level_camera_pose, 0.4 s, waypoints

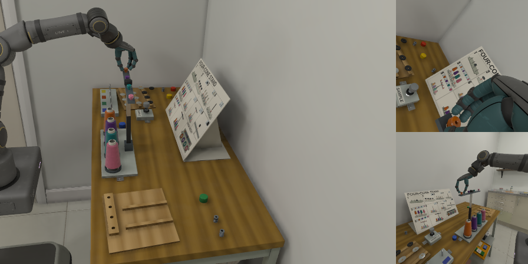R -220 485 1242, 0 100 6, 75 -4 66, 16, tips 13 24 105, 18 53 106, 3 53 105. Base. Camera 780, 5 51 86, 100 -10 0
R445621561500600506575496566016t500500500i500500500m500500500 B500500500

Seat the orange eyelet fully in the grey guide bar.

R445621560500600506575496566026t500495500i500506499m500506500
